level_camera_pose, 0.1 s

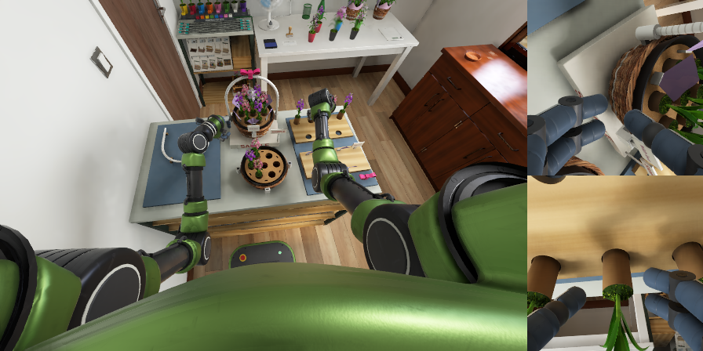R 284 704 715, -7 88 47, -99 0 -16, 46, tips 0 -32 145, 12 30 146, -12 31 147. L -163 611 539, 19 79 58, 43 -60 67, 13, tips 0 16 145, 12 -14 146, -12 -15 146. Base. Camera 804, 0 89 45, 100 0 0
R571676429493588547401500484046t500500500i500500500m500500500 L459653385519579558543440567013t500500500i500500500m500500500 B500500500

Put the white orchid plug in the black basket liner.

R570680434493588547401500484046i500499500 L459653385519579558543440567014t500501500
